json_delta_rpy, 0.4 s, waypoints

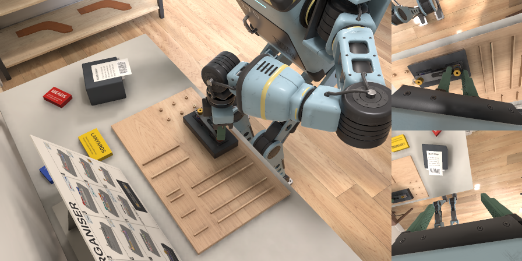R 438 -249 339, 0 0 -100, 0 -100 0, 110. L 418 224 73, 0 0 -100, 48 88 0, 25. Base. Camera 800 732 860, -33 -54 -78, -84 55 -3

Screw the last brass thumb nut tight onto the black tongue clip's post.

{"right": {"position": {"x": 0.0, "y": 0.1, "z": 0.0}}, "left": {"position": {"x": 2.8, "y": -7.7, "z": 41.5}, "grip": 0.41}}
